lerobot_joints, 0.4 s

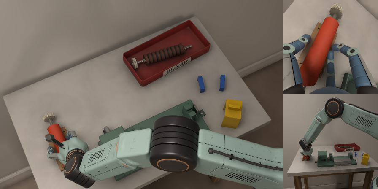R joints -9 54 81 99 -38 34, 675 -32 835, 49 -52 -71, -72 -69 1, 41, tips 0 -61 147, 10 6 147, -10 6 146. Torso joints 279. Base. Camera 284 392 2109, 14 -45 -88, -96 -29 -1
{"j1.pos": -9.4, "j2.pos": 54.5, "j3.pos": 81.3, "j4.pos": 99.1, "j5.pos": -37.6, "j6.pos": 33.7, "grip.pos": 29, "thumb_x.pos": 0.0, "thumb_y.pos": -61.4, "thumb_z.pos": 147.0, "index_x.pos": 10.2, "index_y.pos": 6.2, "index_z.pos": 146.5, "middle_x.pos": -10.3, "middle_y.pos": 5.9, "middle_z.pos": 146.4, "t1.pos": 279.2, "forward.pos": 0.0, "left.pos": 0.0, "turn_left.pos": 0.0}

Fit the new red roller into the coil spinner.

{"j1.pos": -9.3, "j2.pos": 54.5, "j3.pos": 81.2, "j4.pos": 99.2, "j5.pos": -37.6, "j6.pos": 33.5, "grip.pos": 7, "thumb_x.pos": 0.0, "thumb_y.pos": -26.4, "thumb_z.pos": 147.0, "index_x.pos": -6.8, "index_y.pos": -3.8, "index_z.pos": 133.6, "middle_x.pos": 6.7, "middle_y.pos": -4.1, "middle_z.pos": 133.4, "t1.pos": 279.2, "forward.pos": 0.0, "left.pos": 0.0, "turn_left.pos": 0.0}
